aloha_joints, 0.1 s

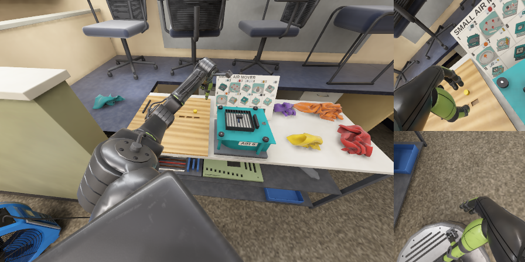R joints -31 14 0 63 85 -17 1, 141 -259 501, 16 70 -69, 54 -65 -53, 96, tips 15 -12 123, 21 106 124, 4 106 125, -13 107 122, -28 104 102. L joints 48 48 -15 73 23 -86 35, 561 559 999, -3 5 -100, -71 -70 -1, 42, tips 15 -18 124, 24 -76 126, 6 -75 125, -10 -40 66, -21 -39 59. Torso joints 454. Base. Head 50 47. Camera 72 63 1424, 44 53 -73, 77 -64 0
[0.832, 0.844, -0.260, 1.265, 0.395, -1.508, 0.609, 0.44, 0.015, -0.018, 0.124, 0.024, -0.076, 0.126, 0.006, -0.075, 0.125, -0.010, -0.040, 0.066, -0.021, -0.039, 0.059, -0.542, 0.246, 0.000, 1.103, 1.480, -0.294, 0.014, 1.00, 0.015, -0.012, 0.123, 0.021, 0.106, 0.124, 0.004, 0.106, 0.125, -0.013, 0.107, 0.122, -0.028, 0.104, 0.102, 0.454, 0.000, 0.000, 0.000, 0.877, 0.813]

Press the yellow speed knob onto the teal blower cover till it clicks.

[0.835, 0.842, -0.262, 1.256, 0.394, -1.503, 0.606, 0.44, 0.015, -0.018, 0.124, 0.024, -0.076, 0.126, 0.006, -0.075, 0.125, -0.010, -0.041, 0.065, -0.021, -0.039, 0.059, -0.541, 0.247, -0.003, 1.105, 1.469, -0.292, 0.027, 1.00, 0.015, -0.012, 0.123, 0.021, 0.106, 0.124, 0.004, 0.106, 0.125, -0.013, 0.107, 0.122, -0.028, 0.104, 0.102, 0.454, 0.005, 0.004, 0.000, 0.877, 0.813]
